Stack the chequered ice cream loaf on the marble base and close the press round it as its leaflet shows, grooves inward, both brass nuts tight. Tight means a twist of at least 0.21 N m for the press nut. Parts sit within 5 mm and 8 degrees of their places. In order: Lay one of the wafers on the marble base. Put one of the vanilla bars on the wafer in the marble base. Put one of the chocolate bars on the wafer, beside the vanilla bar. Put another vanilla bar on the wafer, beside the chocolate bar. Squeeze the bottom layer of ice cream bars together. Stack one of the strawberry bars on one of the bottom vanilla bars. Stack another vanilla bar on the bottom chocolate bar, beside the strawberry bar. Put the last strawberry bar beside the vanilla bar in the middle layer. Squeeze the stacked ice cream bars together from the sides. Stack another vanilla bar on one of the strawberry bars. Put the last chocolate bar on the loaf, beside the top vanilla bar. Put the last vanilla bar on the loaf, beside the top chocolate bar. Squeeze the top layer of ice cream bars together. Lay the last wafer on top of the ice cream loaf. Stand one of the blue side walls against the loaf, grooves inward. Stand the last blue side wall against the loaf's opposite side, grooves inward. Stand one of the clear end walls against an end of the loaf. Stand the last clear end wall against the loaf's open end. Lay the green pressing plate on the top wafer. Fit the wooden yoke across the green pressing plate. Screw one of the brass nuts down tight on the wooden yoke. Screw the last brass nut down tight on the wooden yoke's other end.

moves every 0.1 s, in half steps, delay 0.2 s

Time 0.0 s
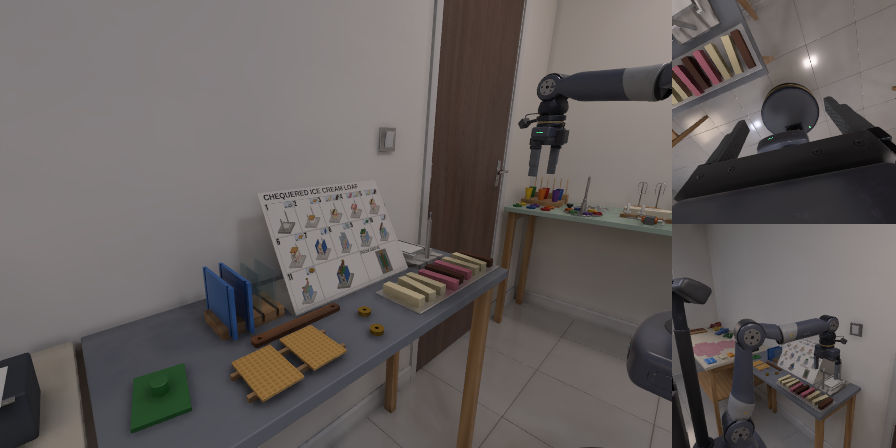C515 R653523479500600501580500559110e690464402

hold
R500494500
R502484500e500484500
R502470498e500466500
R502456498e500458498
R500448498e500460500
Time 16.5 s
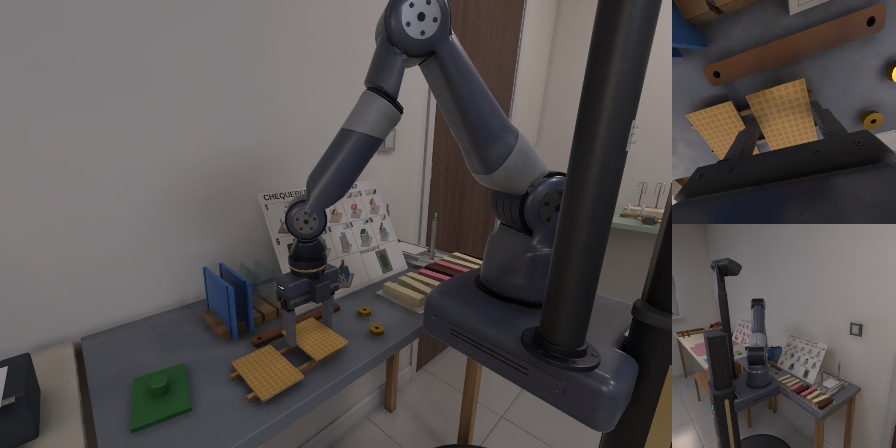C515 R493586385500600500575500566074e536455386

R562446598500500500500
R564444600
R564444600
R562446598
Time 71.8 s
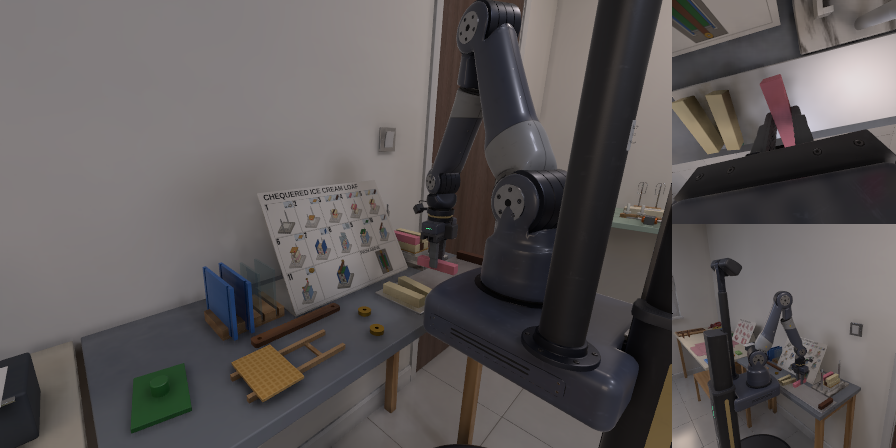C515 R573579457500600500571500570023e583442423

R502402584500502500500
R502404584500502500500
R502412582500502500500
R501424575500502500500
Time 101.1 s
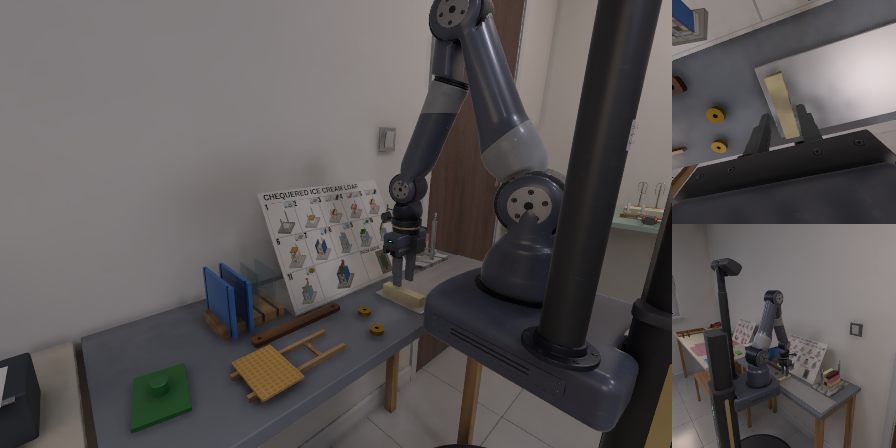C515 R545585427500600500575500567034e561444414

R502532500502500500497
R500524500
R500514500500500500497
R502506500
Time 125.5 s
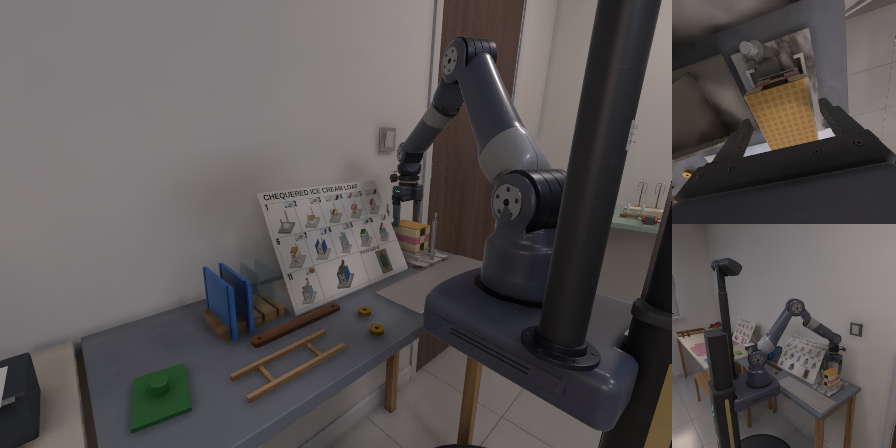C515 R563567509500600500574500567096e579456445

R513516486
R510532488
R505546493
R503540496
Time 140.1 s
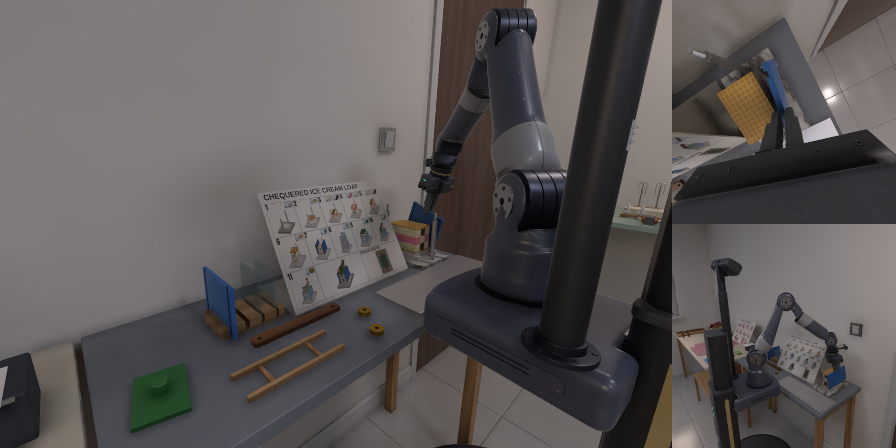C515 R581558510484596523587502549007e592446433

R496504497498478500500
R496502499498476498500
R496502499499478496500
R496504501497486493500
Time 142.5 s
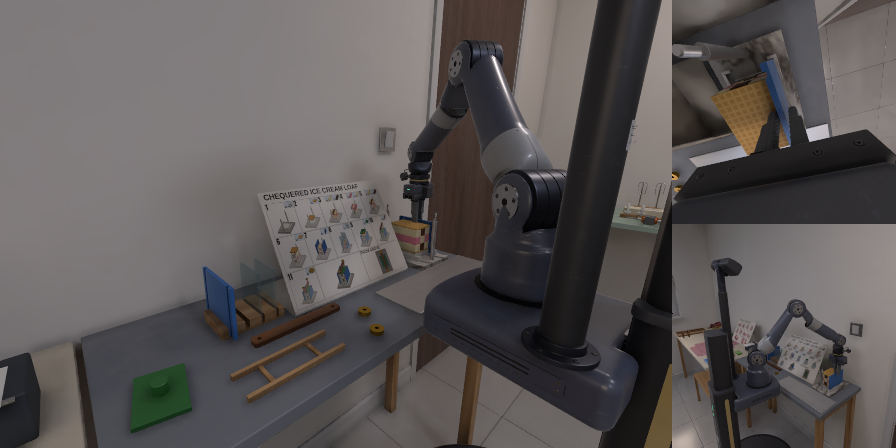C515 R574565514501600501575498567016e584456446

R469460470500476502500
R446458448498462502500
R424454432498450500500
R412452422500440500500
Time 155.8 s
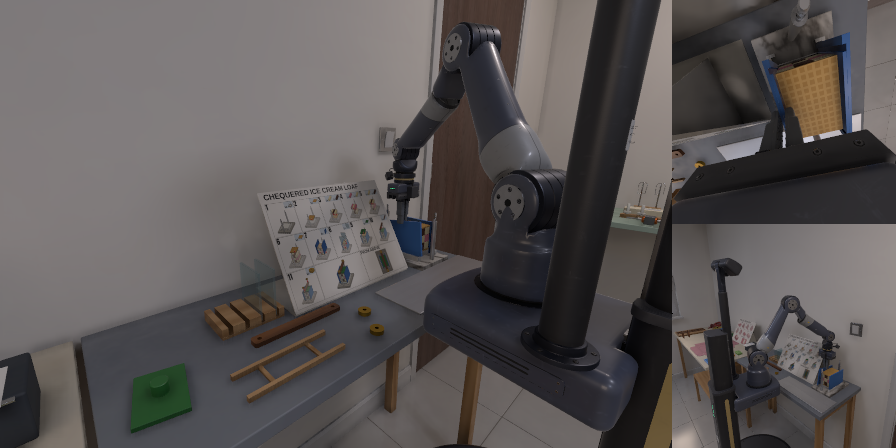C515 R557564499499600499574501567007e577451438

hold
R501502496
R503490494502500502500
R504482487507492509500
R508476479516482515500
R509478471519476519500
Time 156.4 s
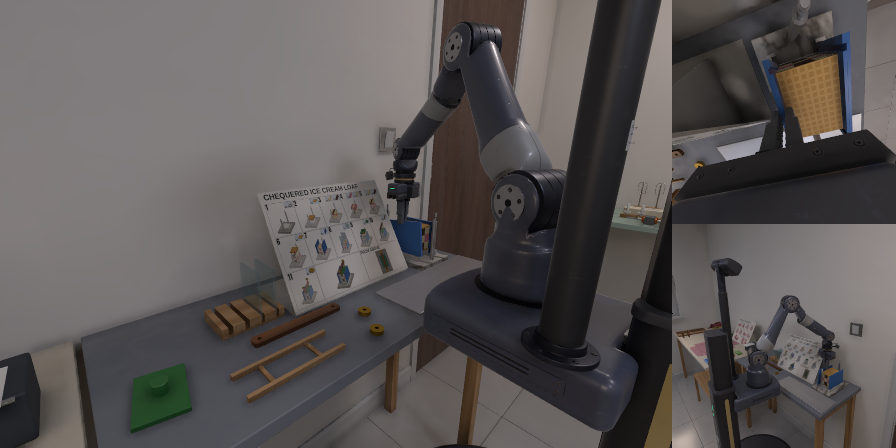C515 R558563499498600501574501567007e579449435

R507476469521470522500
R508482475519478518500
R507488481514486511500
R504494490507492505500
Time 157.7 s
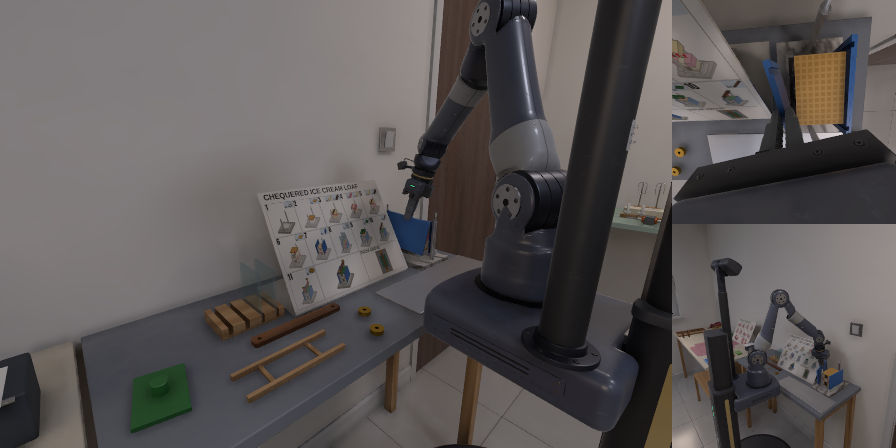C515 R560560492478596517558499582007e585442425

R504506503500522500500
R502508502498524498500
R500508502496522497500
R499510504492514499500
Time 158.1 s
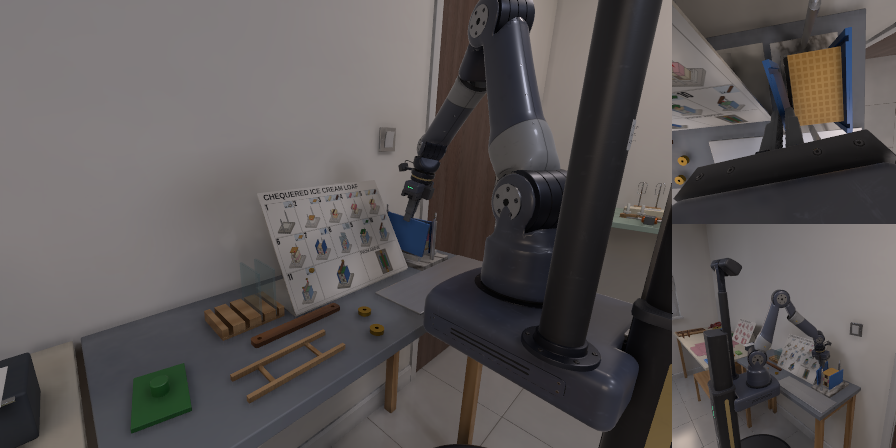C515 R561560493482596519568498573007e585442424

R499512506492508501500
R499512506490504500500
R499514506490502498500
R497516508490502496500
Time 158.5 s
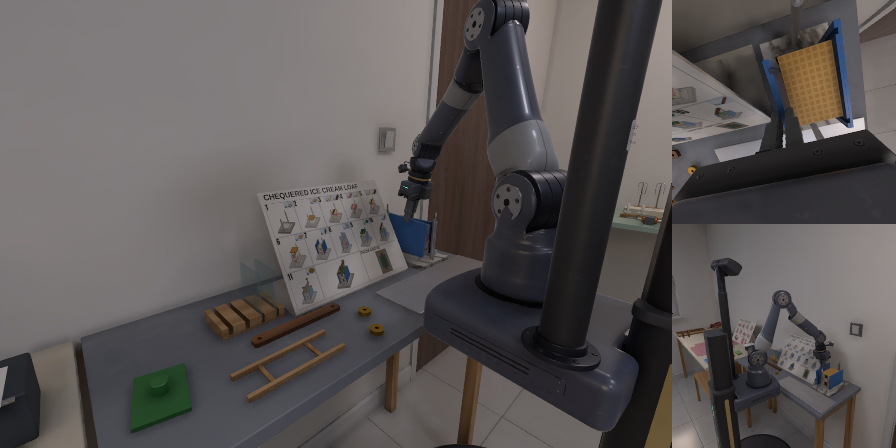C515 R561561494486598514573501568007e584444428

R497518506491502494500
R495520505491502492500
R495522507491500492500
R490526512486500489500
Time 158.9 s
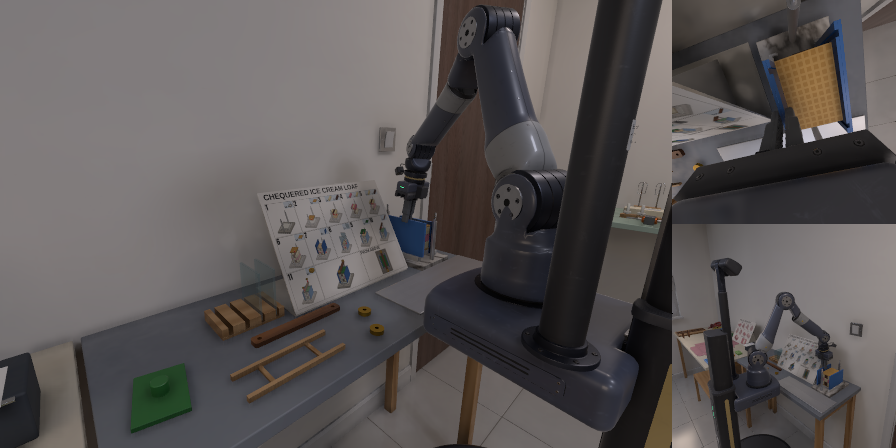C515 R560562496490599508574502567007e582446432

R485530516482502485500
R483530515
R483530515498500498500
hold
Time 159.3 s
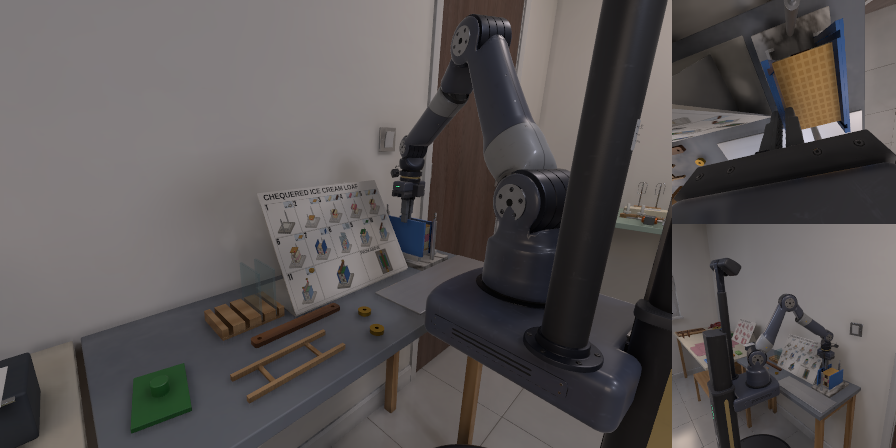C515 R559563498498600499575502566007e578450437

hold
R496514501
R496500501500500502500
R499490494505494507500
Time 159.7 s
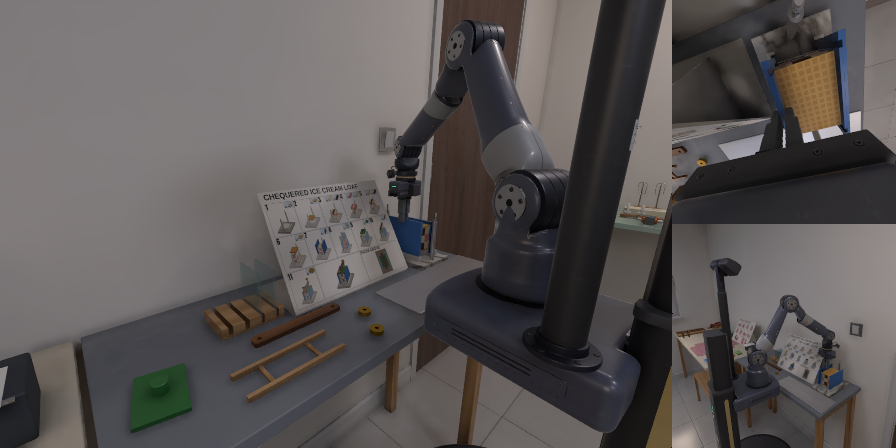C515 R558563499498600499575502566007e578450437

R505480485512486512500
R511478473519478518500
R511484469523474522500
R509488471521478520500
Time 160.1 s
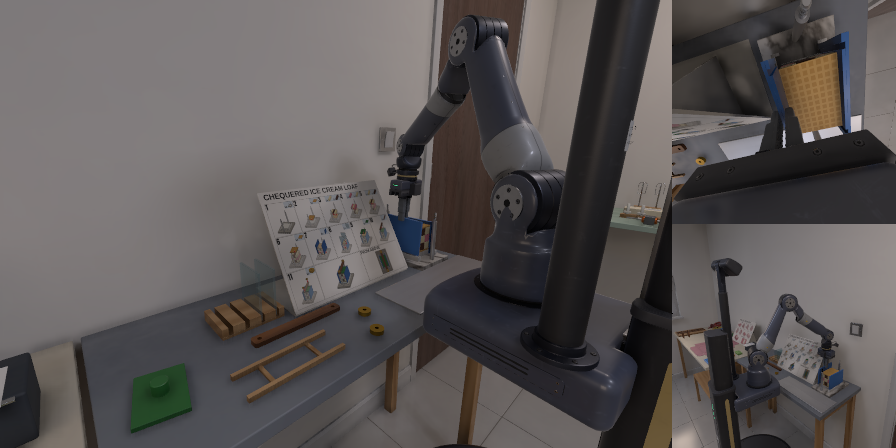C515 R558560496490599507568502574007e582446430

R508490479516484513500
R504494489509492506500
hold
hold
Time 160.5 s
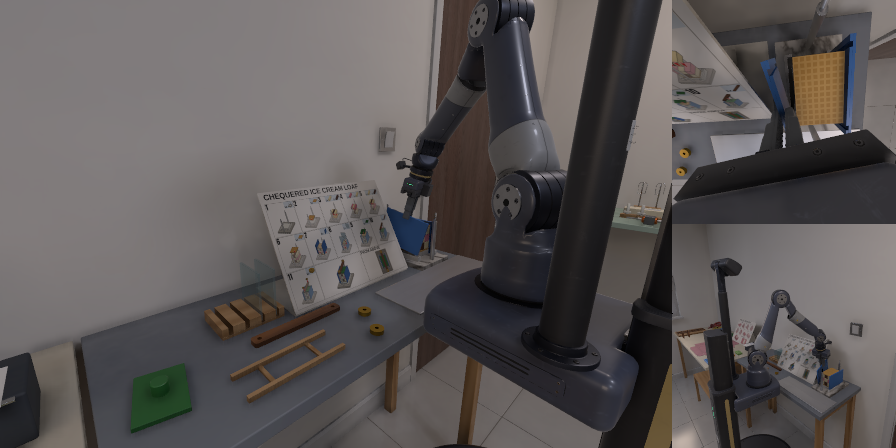C515 R560558491479596516558499581007e586442423

hold
hold
R500504502502498500500
R499508504504500499500
R499510504502502498500
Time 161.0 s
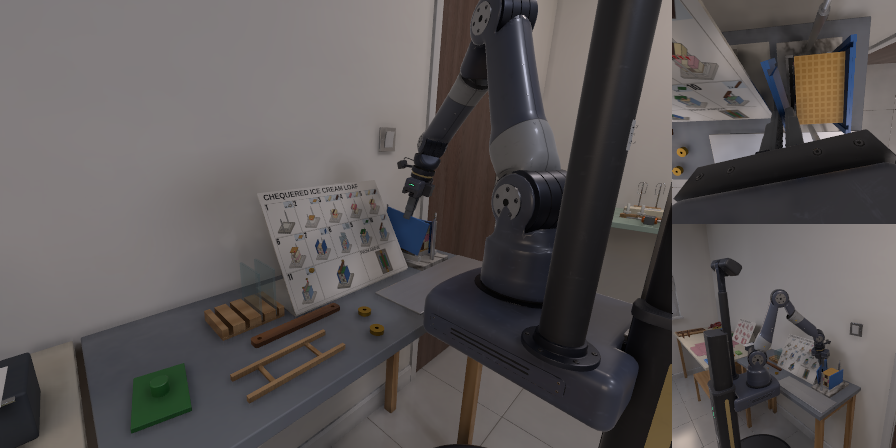C515 R560558491478596517558499582007e586442423

R502512502502504500500
R503514505502514500500
R503516505500524498500
R500506502496526499500
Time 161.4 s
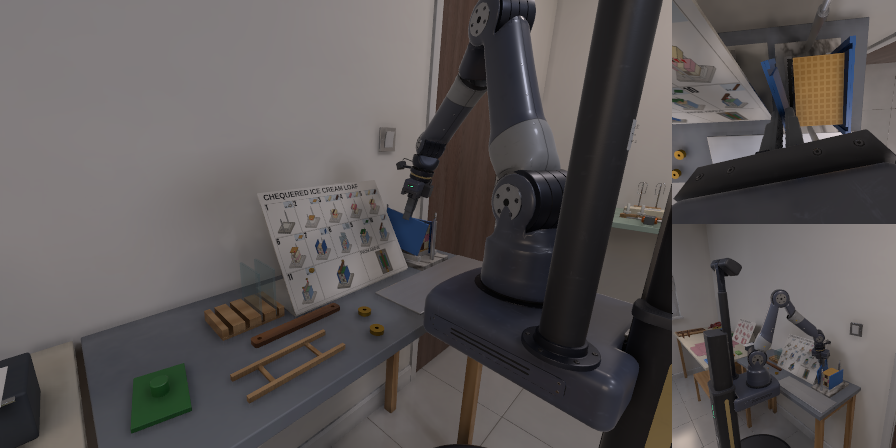C515 R560560493481596519562496579007e585442424

R502506502496520499500
R501508504492514499500
R501508506490508498500
R501508504488504498500
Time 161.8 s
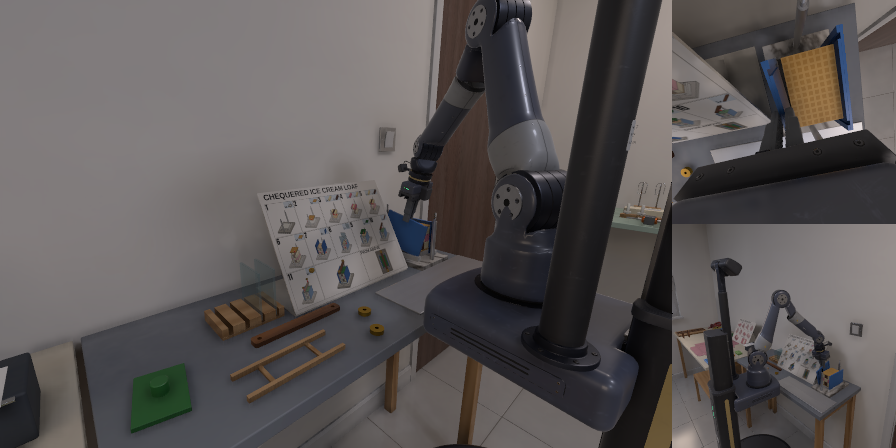C515 R560561494485597520572497569007e584443426

R501508504489502496500
R499510504489500494500
R497510506490500490500
R497510506490500490500
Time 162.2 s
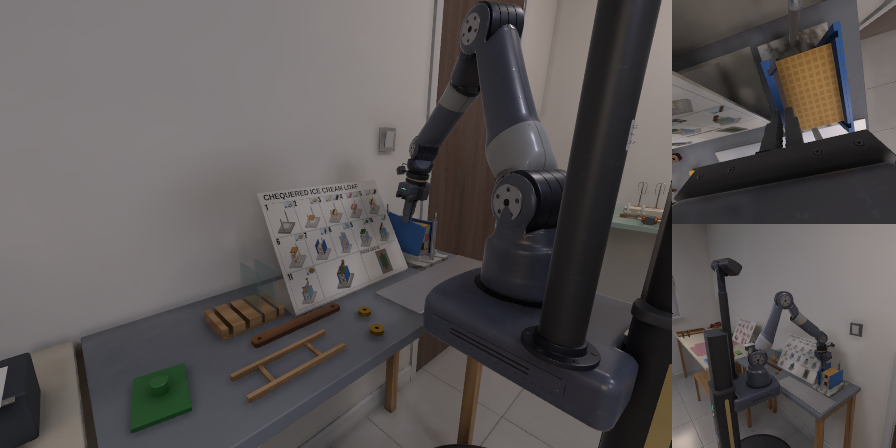C515 R560563496488598513574501567007e582446430

R497510508488500490500
R494512509486502487500
R492512511486502485500
R495508507491500490500
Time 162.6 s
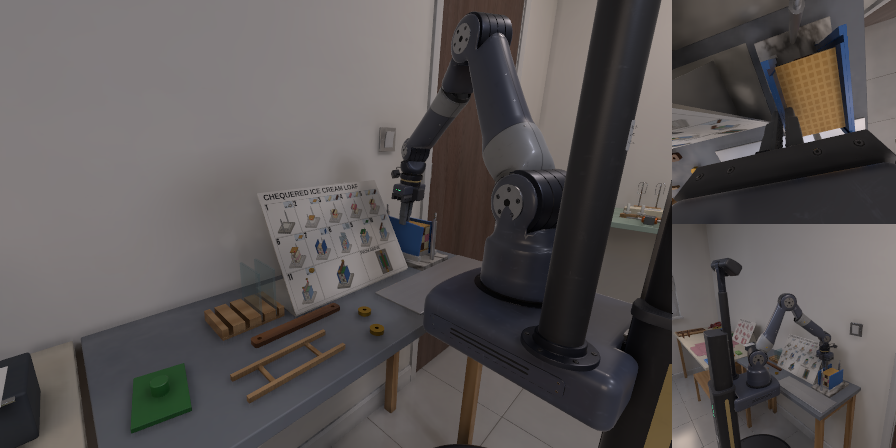C515 R558565498494600505574501567007e579450436

hold
hold
R500500500500500500510
R500500500500500500509
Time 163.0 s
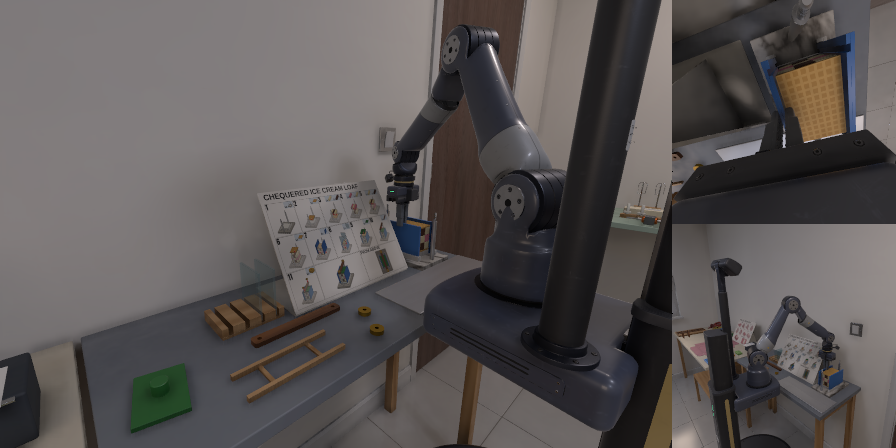C515 R557566499499600500575501567007e577452439

hold
hold
R502496500
R502484500
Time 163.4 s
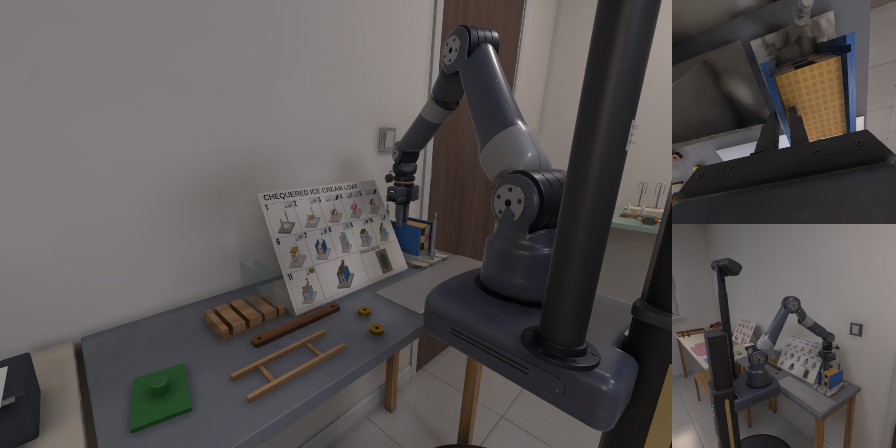C515 R557567499499600500575501567016e577452439

R500464498500500500510
R493432493
R485408483
R464408463
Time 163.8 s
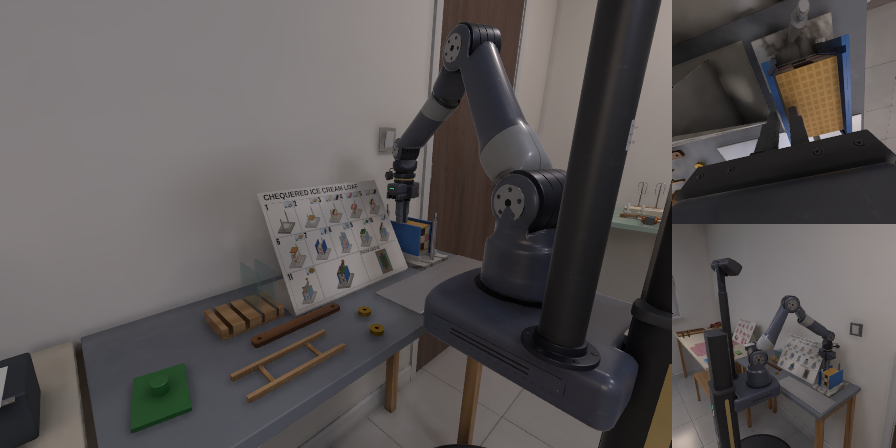C515 R557561499499600500575501567025e578449435

R441420443
R421440428
R414464420
R409482415
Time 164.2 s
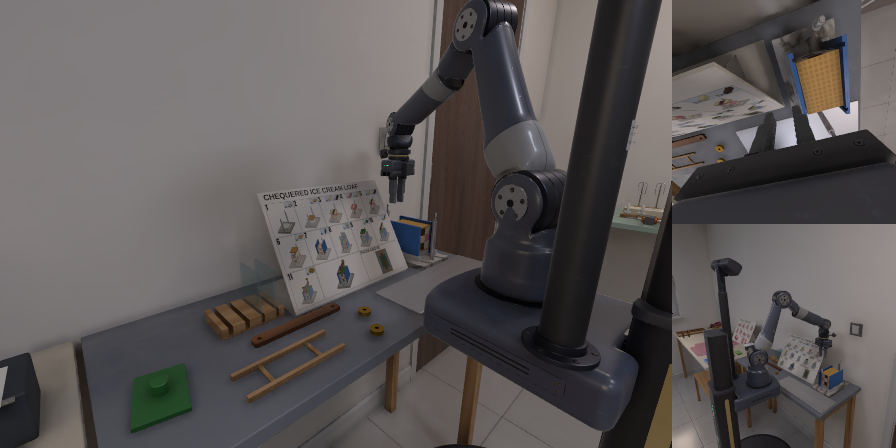C515 R547542490499600500574500567026e577442421

R409492415500500500500
R407498413
R407498415
R409500417
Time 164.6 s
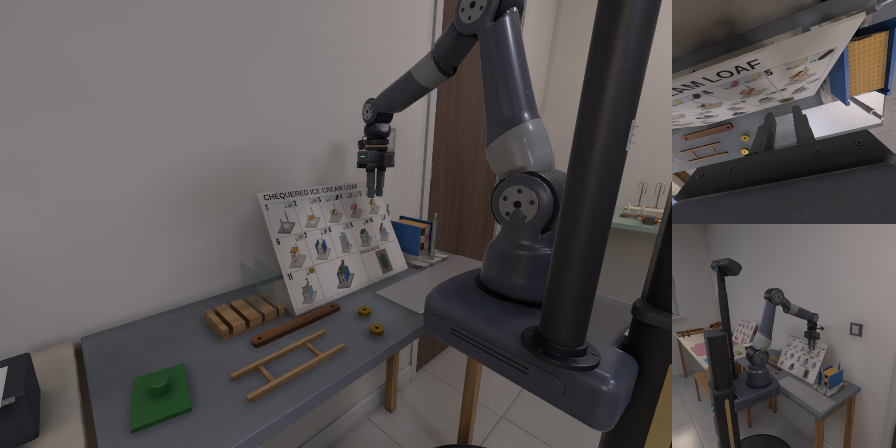C515 R527539472500600501574500567026e573440412

R407500415
R407500415
R405500415
R407500417498498500500
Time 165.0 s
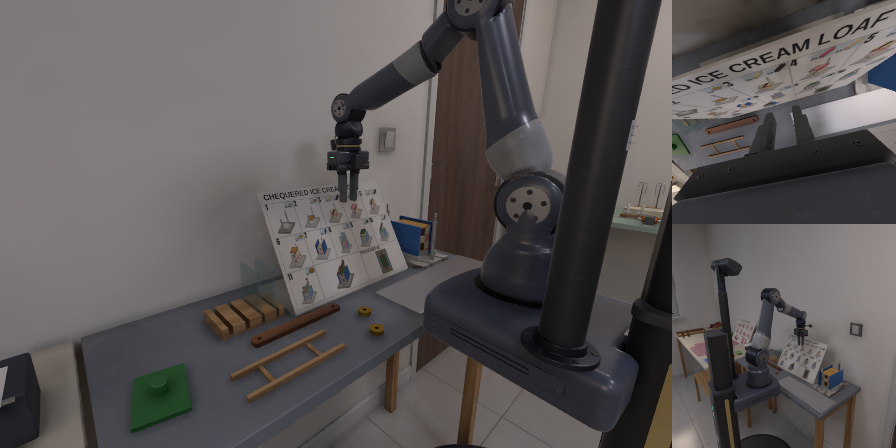C515 R506538453500600501574500567026e565441407

R407502415
R407508415500500502500
R411514418
R416528423
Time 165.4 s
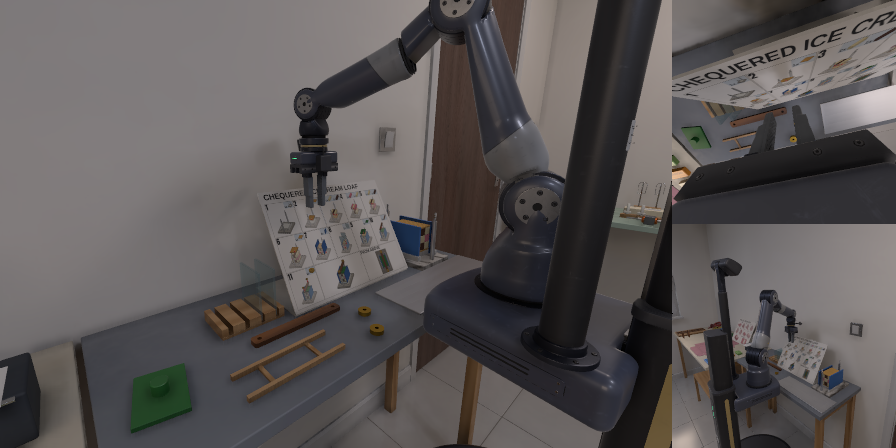C515 R483539432500600500574499567026e554445404

R423544430
R440556447
R458562462500498502500
R477558480
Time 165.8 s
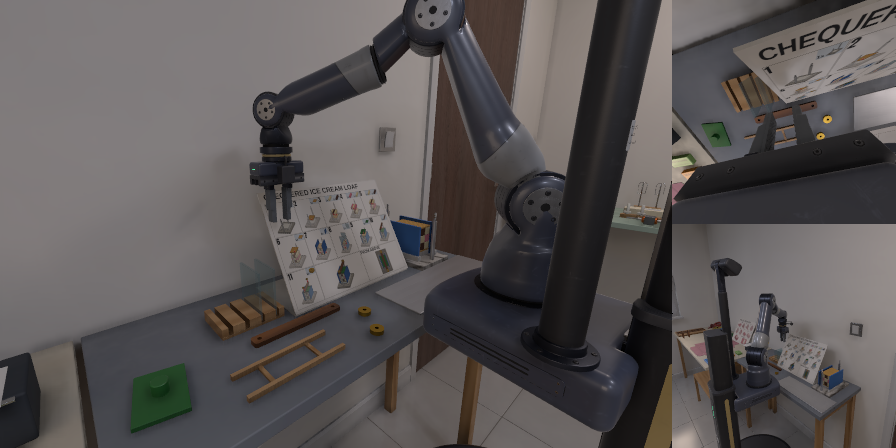C515 R467546418500600500574500567026e541452400

R490550490
R499536496
R500520498
R502508500
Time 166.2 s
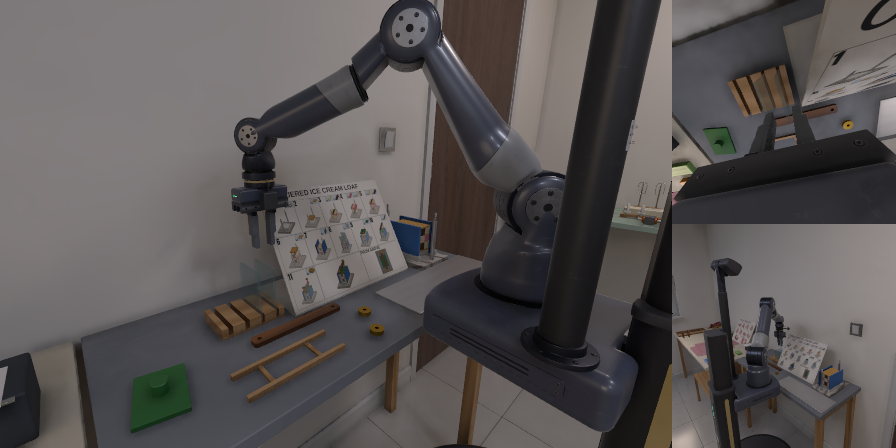C515 R463558414500600500574500568026e534457400

hold
hold
hold
hold
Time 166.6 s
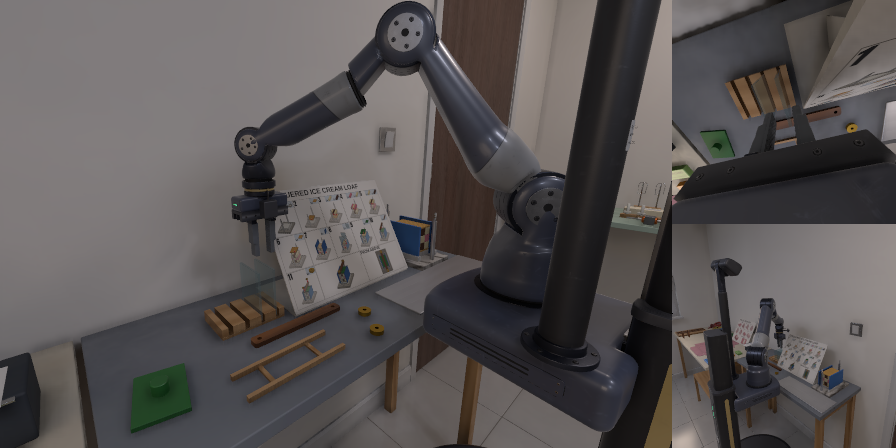C515 R462560414500600500574500568026e534457400

hold
hold
R504498501
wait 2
R502498500
hold
R502500500
R502512500500502500500
R504524499
R504532499500502500500
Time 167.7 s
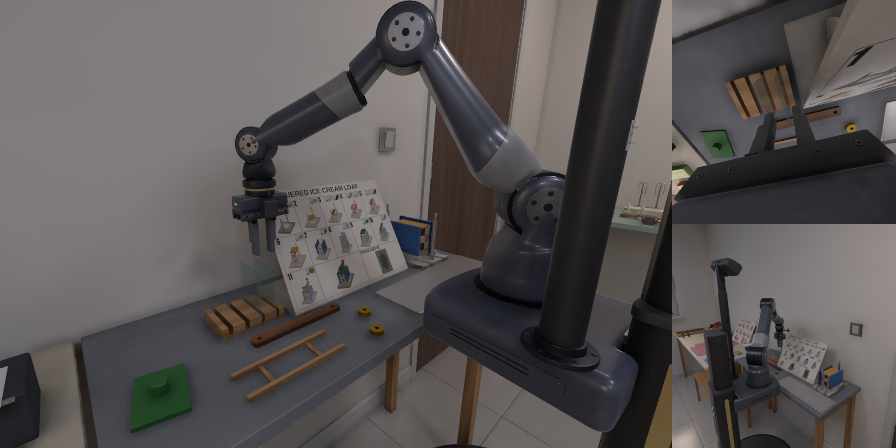C515 R463560414499600500574500568026e534458400

R504532499500504500500
R502524500
R502514500500500500474
hold
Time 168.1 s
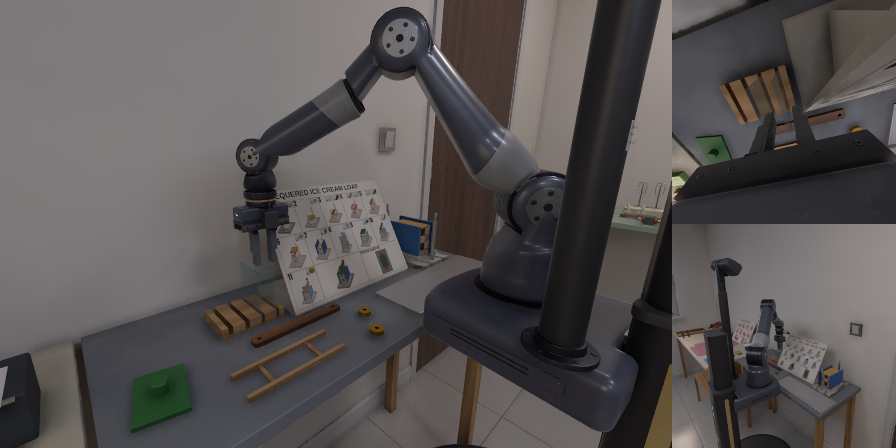C515 R463568414500600500575500566026e531460400

hold
hold
hold
hold
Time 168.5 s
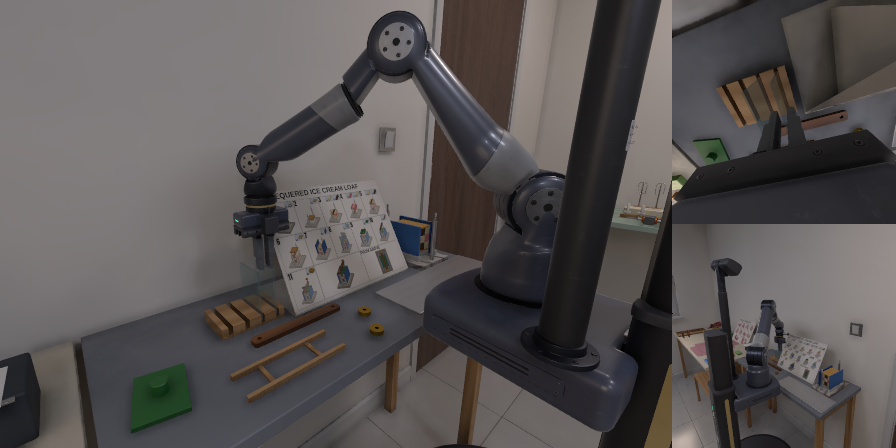C515 R463568414500600500575500566005e531461400

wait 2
R502482500
R502460500
R502426500
R502400500
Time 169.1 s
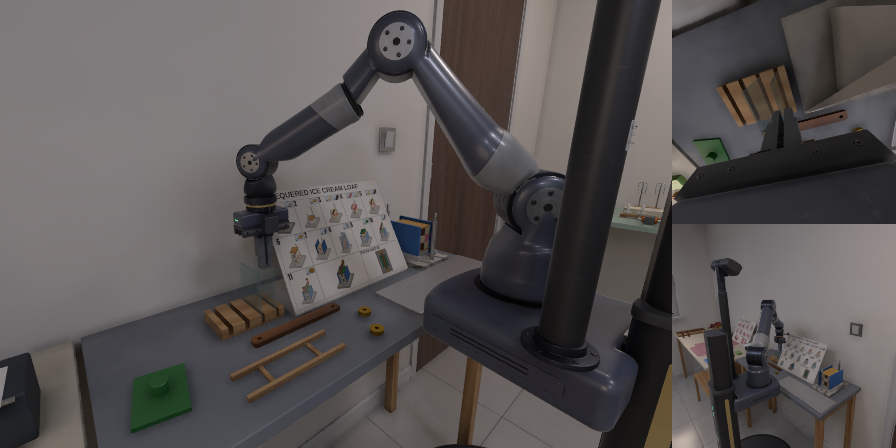C515 R463566414500600500575500566005e532459400

R502380500
R502372500
R504372501
R506370503500498500500
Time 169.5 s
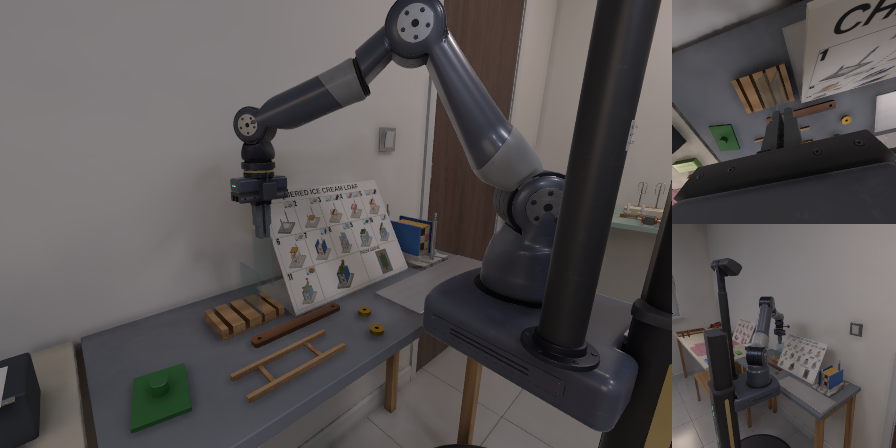C515 R463540414500600500575500566005e541452398

R512374510500494500500
R523376522500486500500
R538390539498474500500
R553402556498464500500
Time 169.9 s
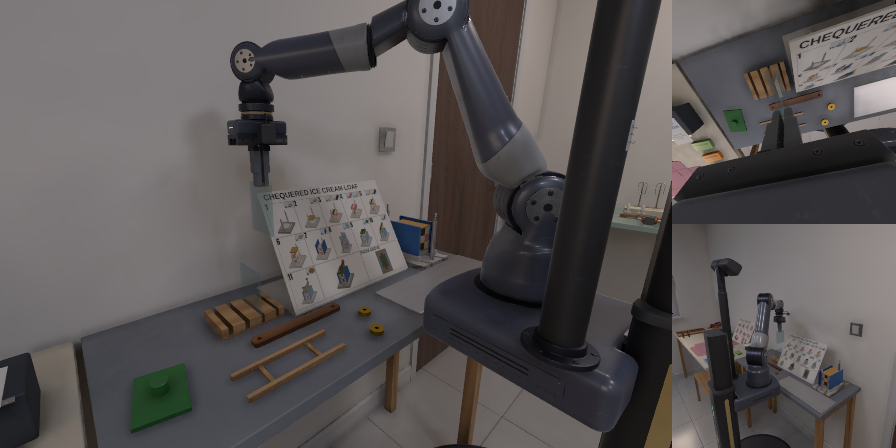C515 R465513416500600500571500570005e548447398

R569426573500454500500
R581448585502446500500
R586472590500442500500
R588488592500440498500
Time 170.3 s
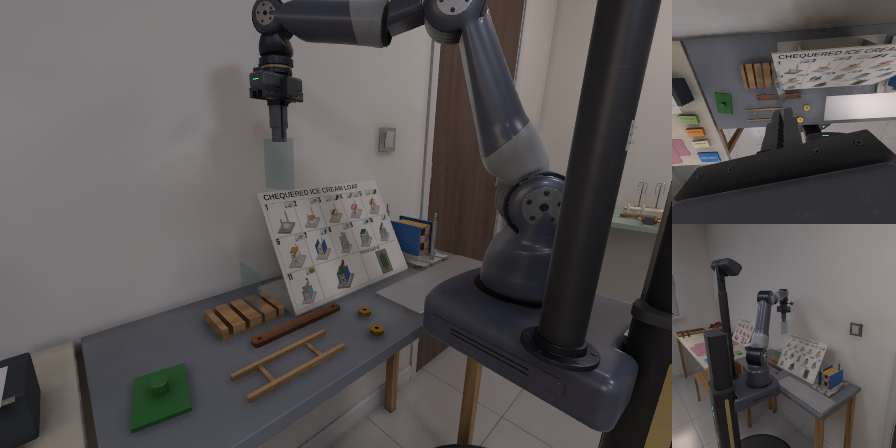C515 R479496431499600500544501590005e559442401

R590496592500440498500
R591500595500438500500
R591500595502438500500
R589502594502438500500
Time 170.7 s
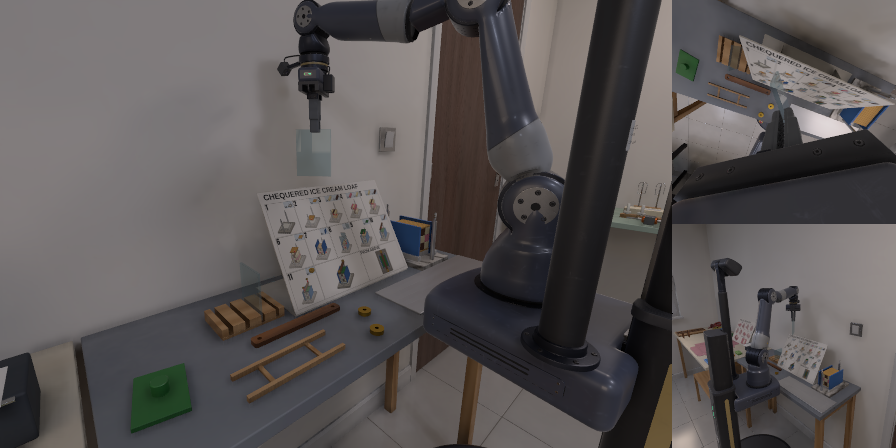C515 R498494452499600499500501600005e569439405

R587502594500438500500
R589506594500440500500
R587514594502440500500
R586524592502440500500
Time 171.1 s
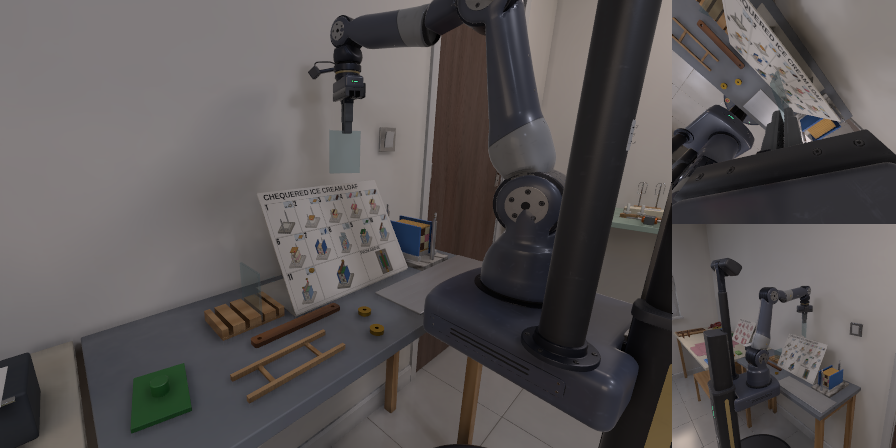C515 R518495472499600499454501589005e574439410

R584536589502442498500
R583548587502444498500
R578562580500446500500
R572574577500450500500
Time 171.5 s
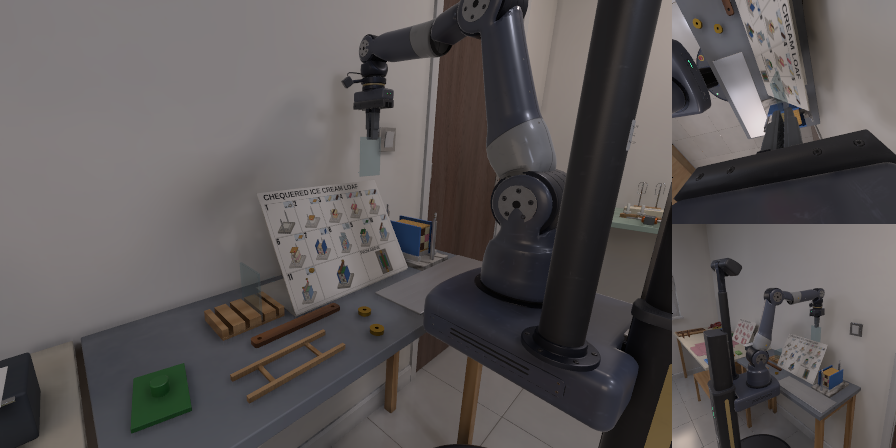C515 R536502492500600500421500561005e577441418

R565582570502454500500
R557584560502460500500
R546580550502466500500
R540574541500472500500
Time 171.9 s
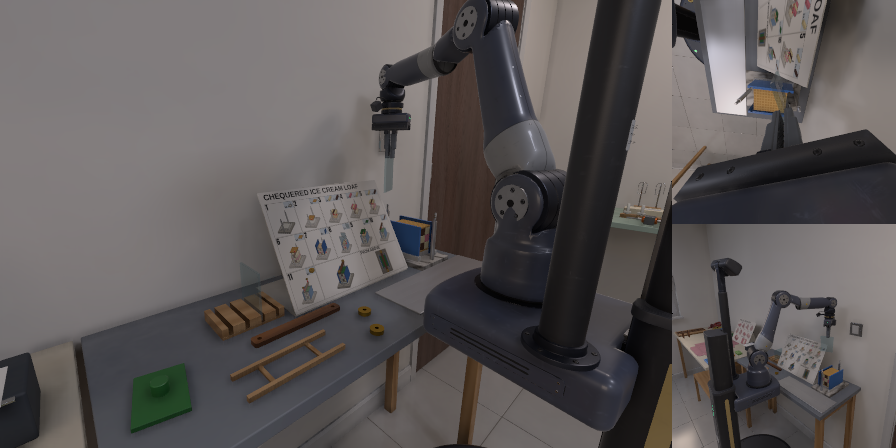C515 R549516505500600499406500534005e579445429

R531558532500480500500
R522544524502484500500
R514528515502490500500
R509516508500494500500
